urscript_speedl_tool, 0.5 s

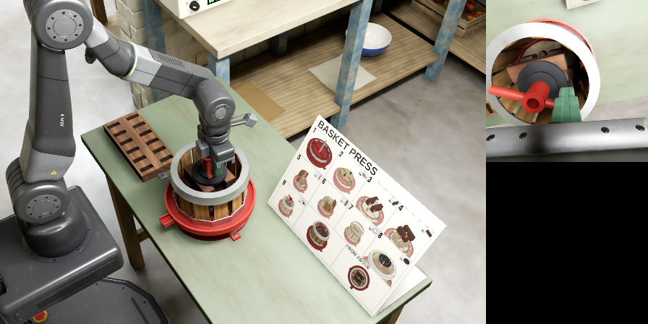R -53 1002 861, 0 100 1, 45 1 -89, 0. Base. Camera 1210, 1 75 66, 100 -1 0

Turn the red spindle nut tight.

speedl(in_tool([-0.076, -0.137, 0.001, 0.00, 0.00, 0.00]), a=5)
rq_move(255)
set_base([0.000, 0.000, 0.000])
